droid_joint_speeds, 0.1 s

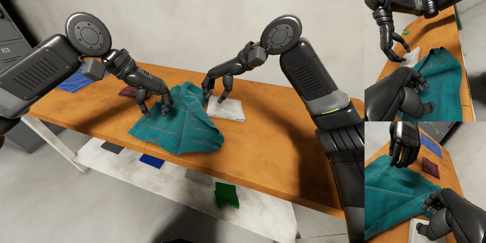R joints 98 46 -49 96 88 -90 1, 558 -198 975, 1 0 -100, 69 73 1, 32, tips 15 24 124, 21 70 125, 4 71 125, -12 71 122, -27 73 109. L joints 107 25 -66 88 106 -81 -21, 514 4 960, 0 -1 -100, -6 100 -1, 32, tips 15 -23 125, 21 -70 125, 4 -70 125, -13 -71 122, -28 -73 109. Torso joints 135. Head -10 30. Camera 206 -16 1211, 71 -15 -69, -16 -99 4

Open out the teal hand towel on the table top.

[-0.01, 0.02, 0.01, 0.03, 0.01, 0.00, 0.01, 0.66, 0.000, 0.000, 0.000, 0.000, 0.000, 0.000, 0.000, 0.000, 0.000, 0.000, 0.000, 0.000, 0.000, 0.000, 0.000, -0.01, 0.05, 0.01, 0.03, 0.00, 0.00, 0.02, 0.66, 0.000, 0.000, 0.000, 0.000, 0.000, 0.000, 0.000, 0.000, 0.000, 0.000, 0.000, 0.000, 0.000, 0.000, 0.000, 0.000, 0.00, 0.00]
